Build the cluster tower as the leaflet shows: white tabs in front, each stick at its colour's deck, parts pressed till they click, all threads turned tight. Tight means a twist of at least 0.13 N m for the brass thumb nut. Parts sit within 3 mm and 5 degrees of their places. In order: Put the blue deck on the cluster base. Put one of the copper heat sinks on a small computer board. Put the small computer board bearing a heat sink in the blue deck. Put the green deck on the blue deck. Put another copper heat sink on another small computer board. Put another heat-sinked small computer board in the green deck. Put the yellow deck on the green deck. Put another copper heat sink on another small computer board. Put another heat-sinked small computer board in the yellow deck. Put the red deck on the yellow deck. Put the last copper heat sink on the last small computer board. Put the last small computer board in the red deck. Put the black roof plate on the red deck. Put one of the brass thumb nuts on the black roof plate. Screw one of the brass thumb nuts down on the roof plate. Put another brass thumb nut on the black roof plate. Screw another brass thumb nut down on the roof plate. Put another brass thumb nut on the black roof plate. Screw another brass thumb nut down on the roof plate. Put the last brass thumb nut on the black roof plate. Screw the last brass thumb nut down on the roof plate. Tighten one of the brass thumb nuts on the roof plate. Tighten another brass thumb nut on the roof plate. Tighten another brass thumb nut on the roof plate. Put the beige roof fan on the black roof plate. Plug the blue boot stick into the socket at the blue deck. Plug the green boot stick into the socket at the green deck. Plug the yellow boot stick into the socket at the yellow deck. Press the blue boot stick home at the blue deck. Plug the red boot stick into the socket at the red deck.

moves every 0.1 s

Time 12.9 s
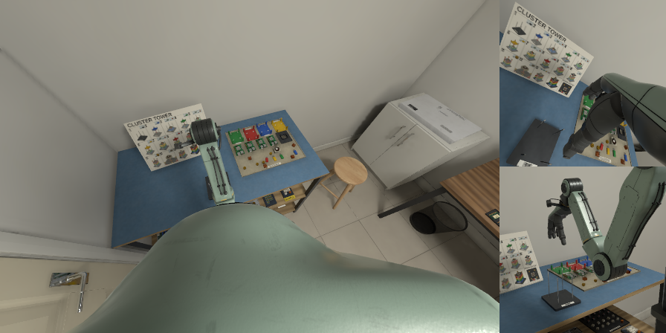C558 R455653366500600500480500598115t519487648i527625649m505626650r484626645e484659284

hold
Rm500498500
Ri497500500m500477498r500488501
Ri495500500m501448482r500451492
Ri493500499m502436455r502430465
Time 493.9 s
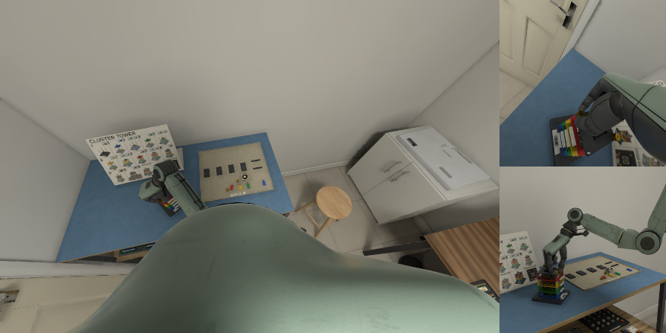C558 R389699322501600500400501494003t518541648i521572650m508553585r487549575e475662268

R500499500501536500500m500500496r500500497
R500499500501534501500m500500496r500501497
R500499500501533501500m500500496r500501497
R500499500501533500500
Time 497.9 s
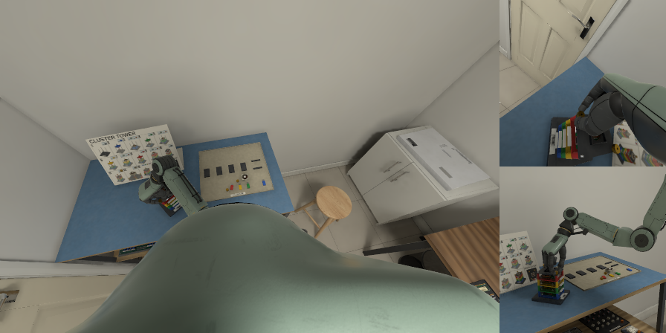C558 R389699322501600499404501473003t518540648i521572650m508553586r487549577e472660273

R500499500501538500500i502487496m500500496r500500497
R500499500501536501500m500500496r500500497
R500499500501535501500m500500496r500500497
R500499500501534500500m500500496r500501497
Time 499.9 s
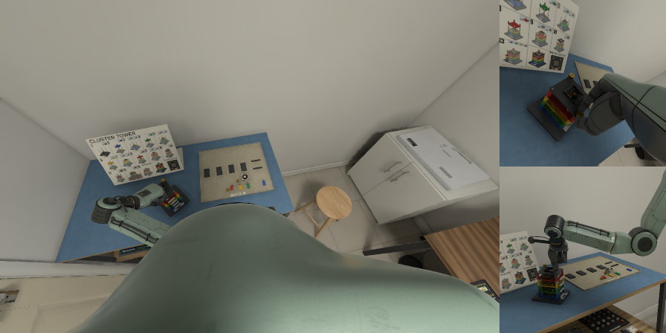C558 R389699322500600501546499589004t519540648i521571650m508554576r487551567e457658261

R500500500499463500500t501504499i500496499
R501500499499458500500t499500500i500501500r500499500
R501500500500461500500t498500500r500499500
R500500500500463501500t498499500
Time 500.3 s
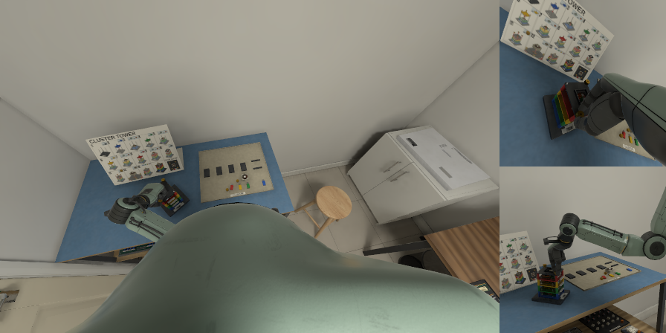C558 R389699323501600500490500600006t519539649i521573650m508554576r487550567e471663257

R499500500500464501500t499499500i500500499
R500500500500466501500t500497500i500502500
R501500500500467501500i499503500
R501500500500468501500
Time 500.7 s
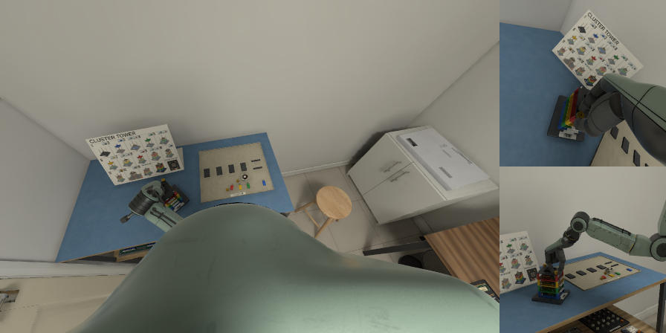C558 R389699323501600500442500581009t519536649i521575650m508554576r487550567e480666256

R501501500499468501500m500500502r500499505
R500501500499468500500i500501500m500498509r500498507
R500500500500469500500t501499500i500501500m500499506r500499509
R500500500500468501500
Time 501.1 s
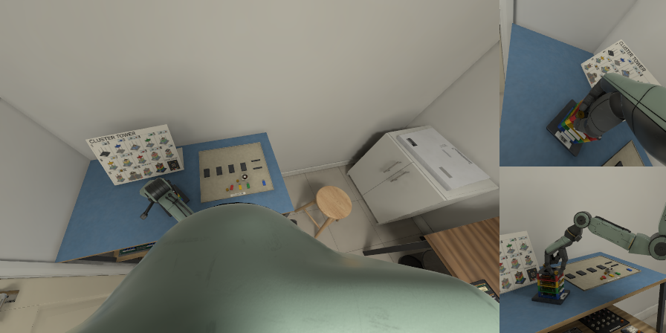C558 R389699322501600501411500545010t519536649i521577650m508552582r487549575e481665259

R501500500499467500500m500500503r500500504
R501500501499466500500m500500503
R500500501499464500500r500500502
R500500500499462500500m500500503
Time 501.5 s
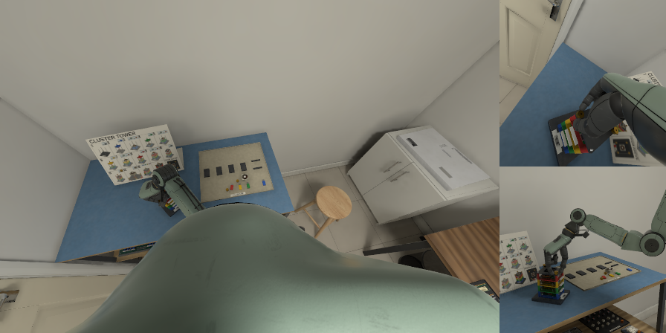C558 R389699323500600501400500501011t520535649i521577650m508552584r487549578e476663268

R500500500499461500500t500503500i500497500m499500505r500500501
R500500500499459499500t500505500i500496500
R500499500499462499500i500496500
R500499500498479499500t500504500i501496500m500500501
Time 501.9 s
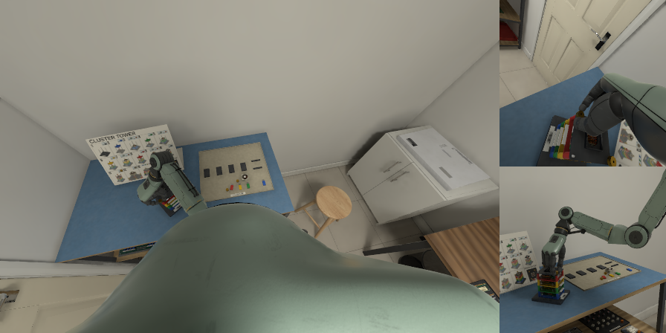C558 R389699322500600501421500439006t520539649i521574650m508552589r487549580e466656281

R500500500499500499500t500499500i501495500
R501500499499521500500t500502499i500498499
R501500499500536500500t500508498i500493498m500500497r500500498
R501500500500540500500t501514496i501490496m500499496r500500496
